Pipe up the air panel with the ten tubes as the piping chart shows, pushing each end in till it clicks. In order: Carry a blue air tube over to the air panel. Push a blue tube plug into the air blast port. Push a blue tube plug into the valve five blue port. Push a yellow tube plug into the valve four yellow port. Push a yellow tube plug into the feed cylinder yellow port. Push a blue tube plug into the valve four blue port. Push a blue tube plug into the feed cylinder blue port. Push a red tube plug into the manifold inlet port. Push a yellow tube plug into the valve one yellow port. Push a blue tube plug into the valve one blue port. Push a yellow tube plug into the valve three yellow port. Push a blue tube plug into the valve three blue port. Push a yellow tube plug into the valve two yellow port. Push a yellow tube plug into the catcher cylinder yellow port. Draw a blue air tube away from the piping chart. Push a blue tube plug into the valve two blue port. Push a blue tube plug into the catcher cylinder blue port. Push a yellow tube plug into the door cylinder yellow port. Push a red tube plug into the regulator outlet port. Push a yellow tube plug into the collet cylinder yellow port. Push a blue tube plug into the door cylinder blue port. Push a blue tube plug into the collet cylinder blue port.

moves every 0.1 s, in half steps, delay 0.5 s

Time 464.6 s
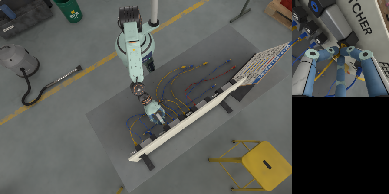C568 R500748307549563440442472424007t500488645i506504643m488508646e465663418

R504500494t500504498m505495497
R506500494t500506497i498499499m506494496
R506500494t500507497i497498498m508493495
Rt500508497i496497498m509493495
Rt500508496i496497497m510492494
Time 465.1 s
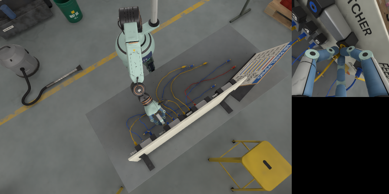C568 R501748306549563440442472424007t500488645i506504643m489509646e466663418

R502502495t500509495i495497497m511491493
hold
Rm511491494
hold
Rt500506497i497498499m508493496
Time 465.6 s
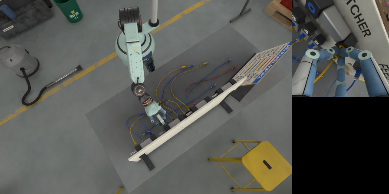C568 R501748306549563440442472424004t500489645i504502642m489509646e466664417

R502500499t500502499i499499500m502498499
R501502502497500499500t500499500i501501500m498500500
R501504504489500493500t500497500i503502500m496502500
R499506504480502486500t500496500i503502500m496502500
R498508505474504481500
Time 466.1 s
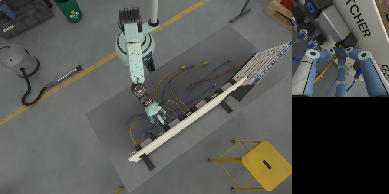C568 R501748305549563440442472424002t500490644i503502641m491509645e466664417

R496508506472504480500m497500500
R495508504472504482500i501500500
R495510504472504482500
R497510503472504480500
R497508503472504482500t500499501i504502502m500499501
